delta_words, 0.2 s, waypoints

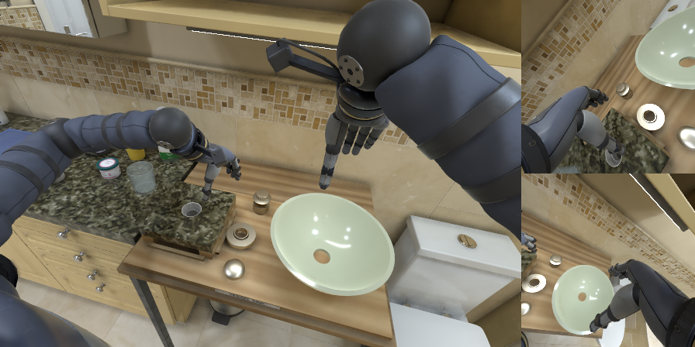R 141 236 338, 0 100 0, 44 0 90, 96, tips 15 -12 123, 21 106 124, 4 106 125, -13 107 122, -28 104 102. L -68 418 468, 0 100 0, -61 0 -79, 93, tips 15 7 124, 21 -101 125, 4 -101 125, -12 -102 122, -28 -101 104. Camera 1481, 5 62 78, 100 -7 0

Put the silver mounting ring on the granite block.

R right 0 L right 31 down 40 near 20 cw 4 close 1t500500500i500500500m500500500r500500500l500499500
